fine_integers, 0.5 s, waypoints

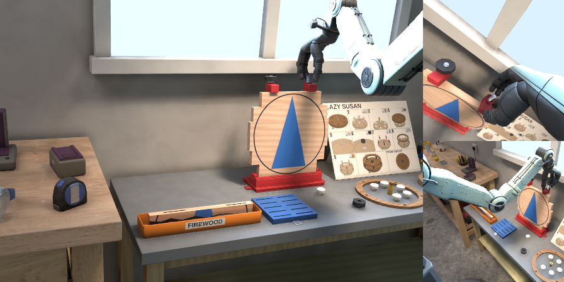R 708 -299 390, -8 4 -100, 94 -32 -9, 49, tips 19 21 148, 31 90 150, 8 90 149, -13 51 68. Base. Camera -282 992 638, 72 -62 -31, -64 -77 6
70792,-29901,38998,-24863,-17753,654,4925,1900,2136,14838,3145,8978,14992,838,8962,14946,-1336,5118,6801,0,0,0

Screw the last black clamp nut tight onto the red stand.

64080,-28830,42050,-24943,-17807,579,6077,1900,1636,14838,3045,9593,14991,837,9606,14928,-1330,4803,7928,-2,0,2
